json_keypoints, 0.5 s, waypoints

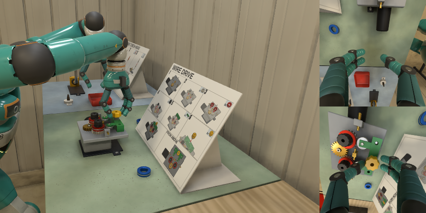R 506 76 119, 0 1 -100, 68 74 1, 35, tips 0 -27 146, 12 26 147, -12 25 147. L 378 235 170, -1 1 -100, -88 -48 1, 35, tips 0 26 145, 12 -25 147, -12 -26 147. Base. Camera 740 -747 444, -10 94 -33, 99 12 4
{"right": {"points": [506.3, 74.7, 239.3, 487.7, 55.7, 119.1, 524.9, 96.4, 119.5], "thumb": [0.0, -26.8, 146.0], "index": [11.5, 25.8, 146.8], "middle": [-11.5, 25.2, 146.6]}, "left": {"points": [379.5, 234.3, 289.7, 354.2, 221.7, 170.0, 402.0, 248.1, 169.6], "thumb": [0.0, 26.1, 145.4], "index": [11.5, -25.3, 146.9], "middle": [-11.5, -25.9, 147.2]}, "base": [0.0, 0.0, 0.000]}

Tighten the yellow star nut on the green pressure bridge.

{"right": {"points": [507.0, 75.2, 238.7, 517.6, 50.8, 118.5, 495.9, 100.9, 118.8], "thumb": [0.0, -26.5, 145.9], "index": [11.5, 25.9, 146.8], "middle": [-11.5, 24.7, 146.5]}, "left": {"points": [379.4, 234.0, 289.1, 354.2, 221.5, 169.4, 401.8, 247.8, 168.9], "thumb": [0.0, 25.8, 145.3], "index": [11.5, -25.4, 146.8], "middle": [-11.5, -26.0, 147.1]}, "base": [-0.1, -0.2, 0.000]}
